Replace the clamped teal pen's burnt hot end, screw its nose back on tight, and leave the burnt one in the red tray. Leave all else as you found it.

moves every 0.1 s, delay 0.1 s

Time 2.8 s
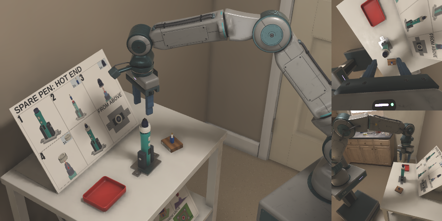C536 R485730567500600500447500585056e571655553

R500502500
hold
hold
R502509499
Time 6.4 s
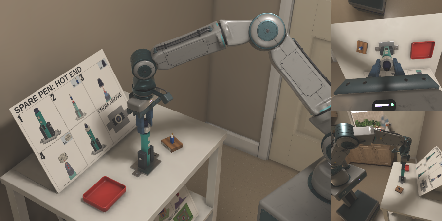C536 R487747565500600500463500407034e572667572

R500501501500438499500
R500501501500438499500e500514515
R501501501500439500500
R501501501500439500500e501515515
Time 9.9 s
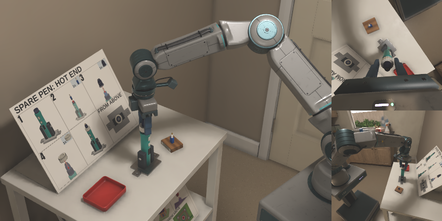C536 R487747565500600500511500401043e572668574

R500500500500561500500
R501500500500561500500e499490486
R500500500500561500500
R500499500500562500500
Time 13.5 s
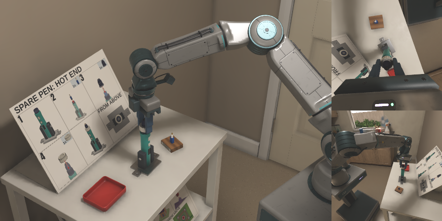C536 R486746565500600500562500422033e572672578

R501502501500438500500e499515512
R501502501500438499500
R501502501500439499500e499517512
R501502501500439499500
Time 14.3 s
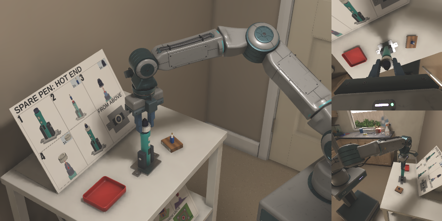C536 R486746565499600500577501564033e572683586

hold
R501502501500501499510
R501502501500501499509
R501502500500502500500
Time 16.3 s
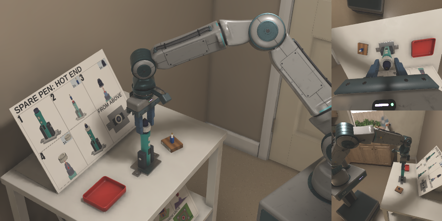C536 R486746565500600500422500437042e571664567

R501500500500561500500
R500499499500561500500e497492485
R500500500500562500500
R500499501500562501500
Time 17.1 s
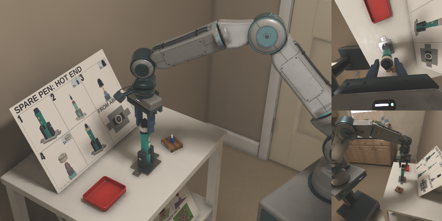C536 R487746565500600500445500583042e569658555

R500500500500504500500
hold
R500500500
R500499500500499500460
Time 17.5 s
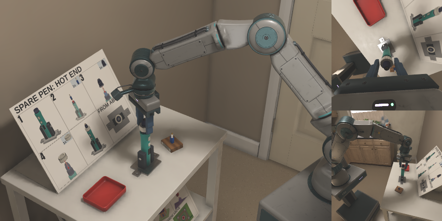C536 R486746565500600500448500585042e569658555

R501499500500499500460
R500500500500500500460
hold
R500500500500498500500
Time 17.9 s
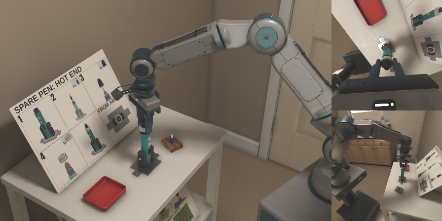C536 R487746565500600500447500585034e569658555

R500500500500480500500
R500501500500457500500
R500501501500443500500e503505516
R500501501500439500500
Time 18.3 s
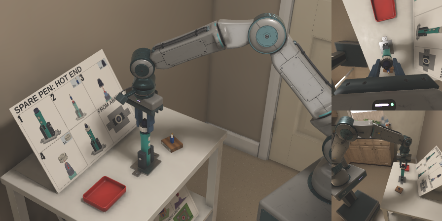C536 R487746565500600500413500549034e569659558

R500501501500438500500
R500501501500438500500e503509518
R500501501500439500500
R501501501500439500500
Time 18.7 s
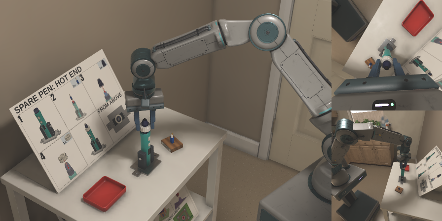C536 R486746565500600500407500464034e571662565

R501501501500438500500e502510517
R501501501500438500500
R501501501500439499500
R501502501500439499500e500514517
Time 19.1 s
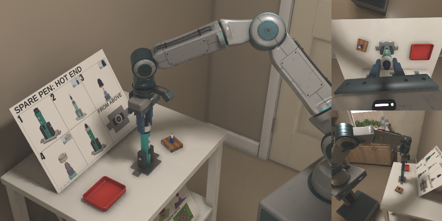C536 R486746565500600500469500405034e572666571

R501502501500438499500
R501502501500438499500
R501502501500439499500e500515515
R501502501500439499500
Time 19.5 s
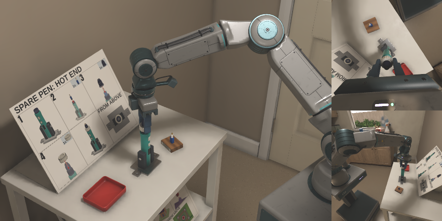C536 R486746565500600500554500416034e572672578

R501502501500438499500
R501502501500438499500e499516513
R501502501499438499500
R501502501499439499500
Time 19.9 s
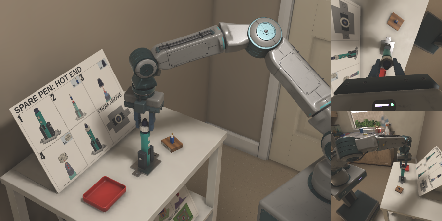C536 R486745565499600500599501488034e572678583

R501502501500439499500e498517511
R501503501500440499500
R501503501500458499500
R501503501500481499500
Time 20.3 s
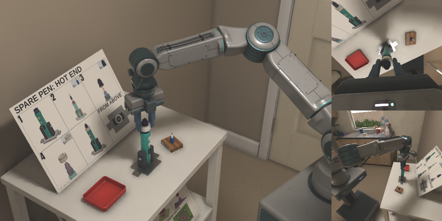C536 R486745565499600500579501561034e572683586

hold
hold
R500500500500500500500
hold
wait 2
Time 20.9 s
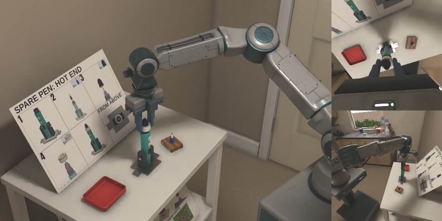C536 R486745565499600500576501565034e572683586

R500500500500500500510
R500500501500500500509
hold
R501501500500516499500
R501502500500540499500
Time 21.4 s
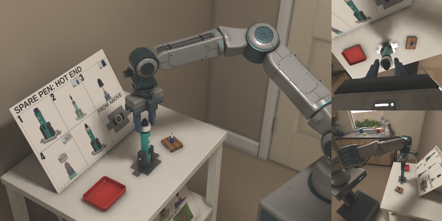C536 R486745565499600500576501565043e572683587

R501501500501557500500e500488492
R500500500501561500500
R500500500500561500500
R500499500500562500500
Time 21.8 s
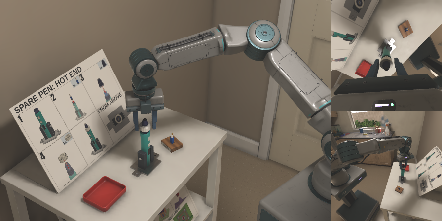C536 R486746565500600500600500490043e572677582

R501499500500562500500e501486489
R500499500501562500500
R500500500501561500500
R500499499500561501500e500487487
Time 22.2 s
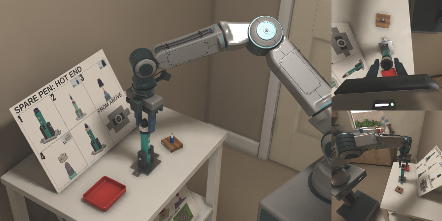C536 R486746565501600500555500417043e572671576

R500500500500561501500
R500500501500562500500
R500499500500562500500e499488486
R500499499500561501500
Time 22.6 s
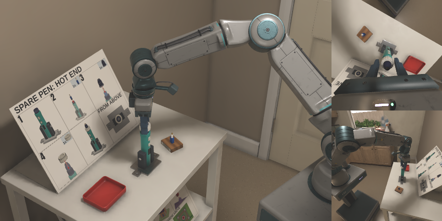C536 R486746565500600500471500404043e571666571

R501500500500561500500
R500499500500561500500e498491484
R500499500500562500500
R500500501500562500500
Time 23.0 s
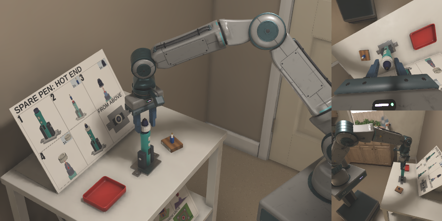C536 R487746565500600500408500461043e571662564

R500500500501561500500e497493485
R500499499501561500500
R500499500500561501500
R500499500500561501500
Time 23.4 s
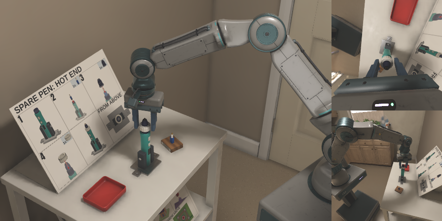C536 R487746565501600500412500547043e569659557

R500500500500546500500
R500500500500523500500
R500500500
hold
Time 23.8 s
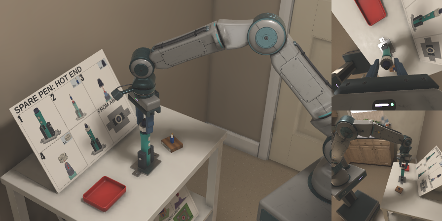C536 R487746566500600500448500585043e569657554

R500500500500499500460
R500500500500500500460
R500500500500500500466
hold
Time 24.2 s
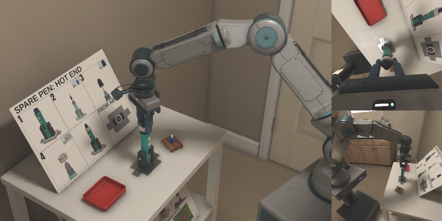C536 R487746565500600500448500585034e568658554

hold
R500500500500484500500e502502507
R500500500500461500500
R500500500500444500500
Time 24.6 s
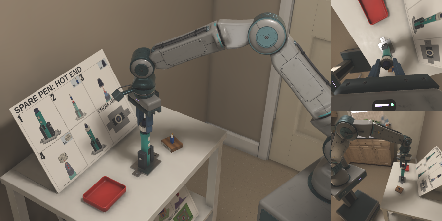C536 R487746565500600500428500569034e569658556

R500500501500439500500e503506517
R500500501500439500500
R500500501500439500500
R500500501500439500500e503509517
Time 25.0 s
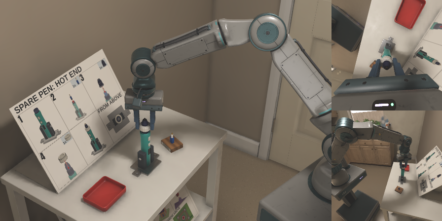C536 R487746565500600500401500489034e570661562

R500500501500438500500
R500501501500438499500
R500501501500438499500e501512517
R500501501500439500500
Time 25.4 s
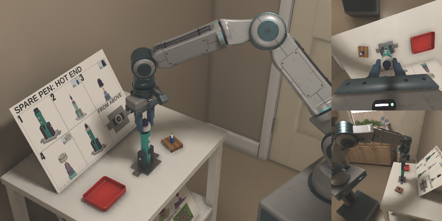C536 R486746565500600500445500416034e571665569

R501501501500439500500
R501501501500439499500e501513515
R501501501500438499500
R501501501500438500500
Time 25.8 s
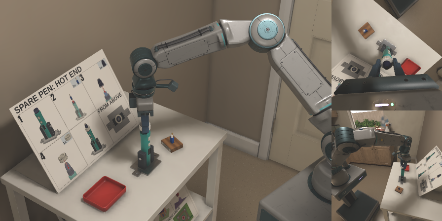C536 R486745565500600500530500405034e572670576

R501501501500438500500e500515515
R501502501500439499500
R501502501500439499500
R501502501500438499500e499516512
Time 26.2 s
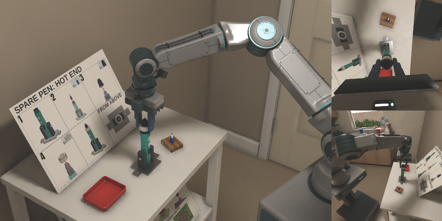C536 R486745565500600500588500452034e572674580

R501502501500438499500
R501502501500439499500
R501502501500439499500e498516510
R501501500500454499500
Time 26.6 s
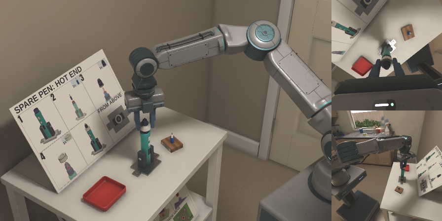C536 R486745565500600500588500547034e572681585

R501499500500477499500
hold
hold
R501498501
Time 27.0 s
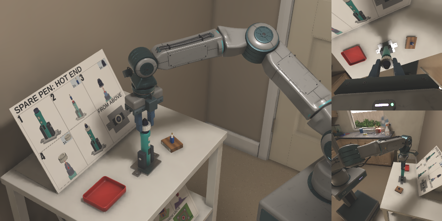C536 R486745565500600500577500564034e571683586

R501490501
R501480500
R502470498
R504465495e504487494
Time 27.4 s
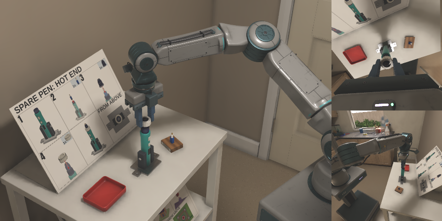C536 R487738565500600500577500564034e572679584

R512471487
R521484478
R526505468
R525521462499502500500
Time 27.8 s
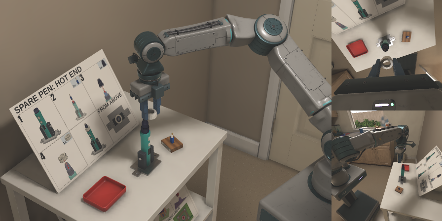C536 R494731557500600501577499564034e577673584

R516536462499514500500e500500500
R506543466500529500500e491503494
R497547472500538500500e483504489
R493546478500542500500e480505487
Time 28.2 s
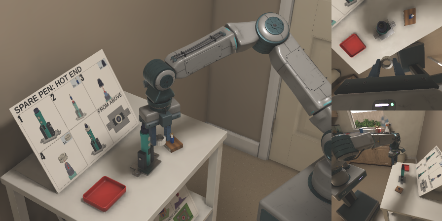C536 R497748543500600500594499534034e574673581

R491547484500544501500e479508487
R490549487500544501500e479510487
R492551491500540501500e479513488
R494551494500535501500e480516491
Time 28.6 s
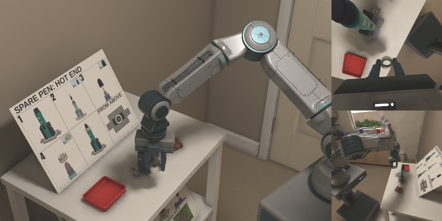C536 R494768537500600500597500474034e565677576

R497545498500522500500e484517496
R499533499e489515499
R500518500
hold
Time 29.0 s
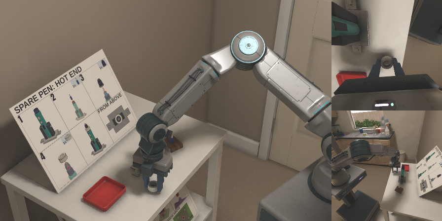C536 R493783536501600500590499456034e560684575

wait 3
R500500500
R500502500
R500504500
R500505500
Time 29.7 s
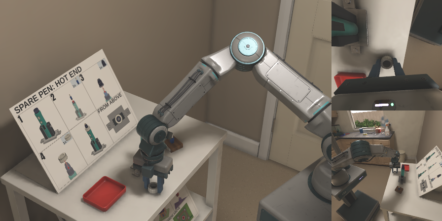C536 R493783536501600500590499456034e560684575

R500505500
R500500500
hold
hold
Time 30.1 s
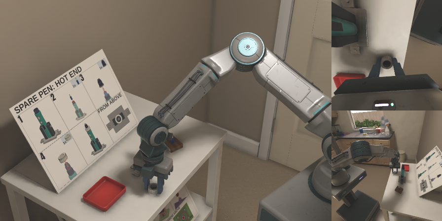C536 R493784536500600500590500456034e560684575

hold
hold
hold
R500500500500500500514
hold
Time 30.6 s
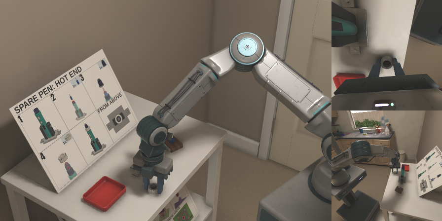C536 R493784536500600500590499456045e560684575

hold
hold
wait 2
R501486500500502501500
R501471500501505502500
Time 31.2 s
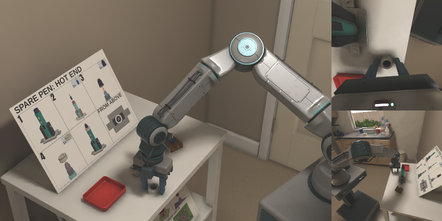C536 R493782536500600500590500455048e560683575

R501457501501512503500
R501451502501520505500e522466493
R502447504500527507500e528461492
R505446506500531509500e532459489
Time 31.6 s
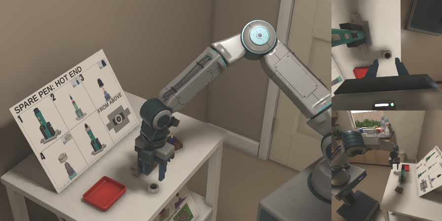C536 R493763537493600502575506434048e569669572

R507447509499533510500
R508448513498535510500
R509450519496535510500
R507453524495535511500
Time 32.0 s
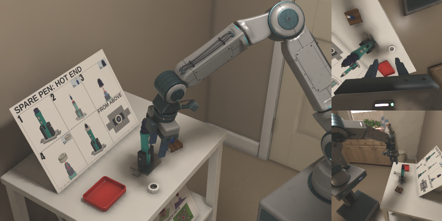C536 R497741542481598506533512406048e585652565

R500462532495533511500
R491472537495530510500e519489496
R479486541494527509500
R473497540494524509500
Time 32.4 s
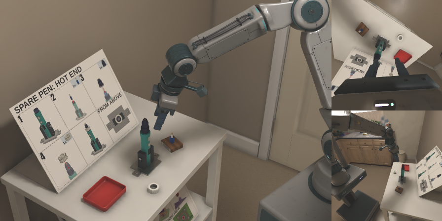C536 R494729557470595509488506401048e594646562

R476508529496517507500
R484514516498510504500
R493511507499505502500
hold
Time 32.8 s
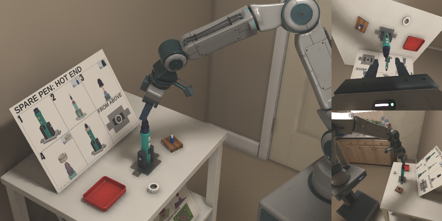C536 R486733565466593511470500405048e589649565

hold
R500500500
R499502500500500500487
R499510500
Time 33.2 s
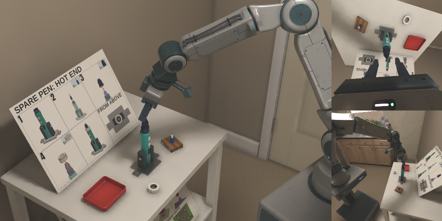C536 R486733565465593511470500405035e589649565

R499518500500499500500
R499521500
R499519499
R500514500
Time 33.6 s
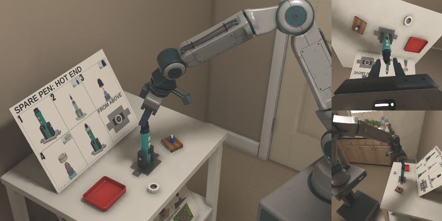C536 R486741565465593511470500404035e587651566

R500510500
hold
hold
hold
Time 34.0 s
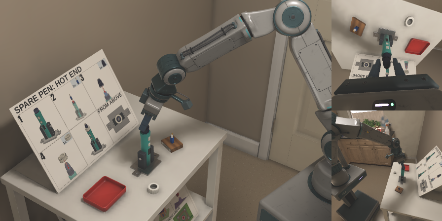C536 R486743565465593511470500404035e586652566

hold
R500500500500500500465
hold
hold
hold
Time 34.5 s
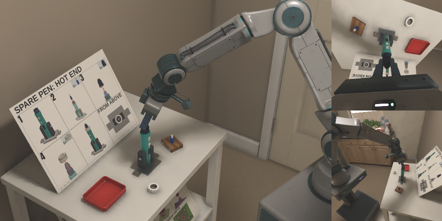C536 R486743565465593511470500404019e586652566

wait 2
R500491500e503499502
R501481500e507496500
R503470500e511492497
R507465499e515489494
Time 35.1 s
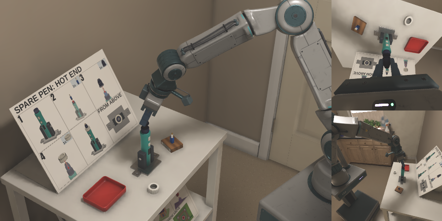C536 R486736565465593511470500404019e588650566

R518466497e524484490
R531475496500501499500e532480486
R538494495
R537514495
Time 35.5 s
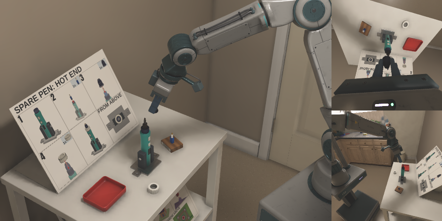C536 R497727564465593512470501405019e600643560

R531534497499501499500
R524545498
R517553499500501499500
R512555499500501499500
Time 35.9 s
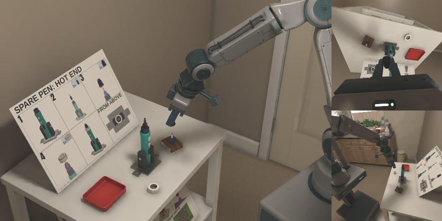C536 R508744563466594511468500405019e601642559

R508556499e475513508
R505555500e470515507
R503555500500501500500e465516503
R502552500e463517497
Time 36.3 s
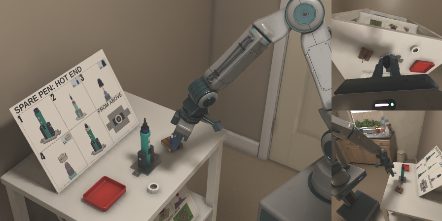C536 R510767562467594511468500405019e589648561

R501543500
R501532500
R501517500
hold
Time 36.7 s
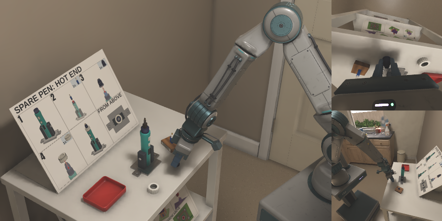C536 R511781562468594511467500406019e578653559

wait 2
R500500500
hold
R500501500
R500503500
R499504500
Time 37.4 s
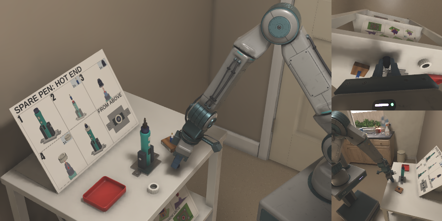C536 R511781562467594511467500406019e578653558

R499505500
R500505500
R501505500
R500500500
